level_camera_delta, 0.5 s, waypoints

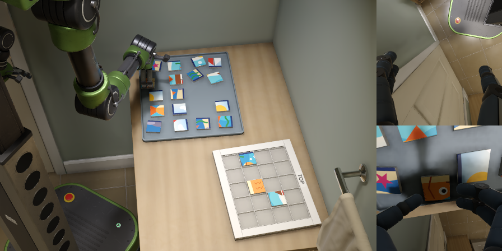R -156 1411 1314, 1 100 -1, 1 -1 -100, 48, tips 0 -33 130, 12 32 131, -12 32 131. L -616 1339 1191, 9 98 19, -45 21 -87, 126, tips 0 75 145, 12 -74 147, -12 -74 147. Base. Camera 2253, 0 79 61, 100 0 0

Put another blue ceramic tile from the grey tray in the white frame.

R496529503501501501500t500500500i500500500m500500500 L500500499 B500500500
